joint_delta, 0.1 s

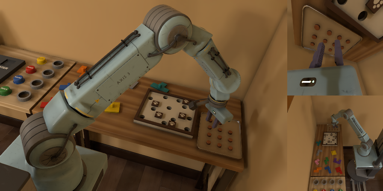R joints 44 47 -6 89 -6 51 -19, 447 -425 83, 1 1 -100, 74 67 1, 28. Torso joints 524. Base. Camera -249 -307 726, 74 16 -65, 28 -96 7

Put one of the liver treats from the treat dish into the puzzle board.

R463569476401517538581500 B500500500
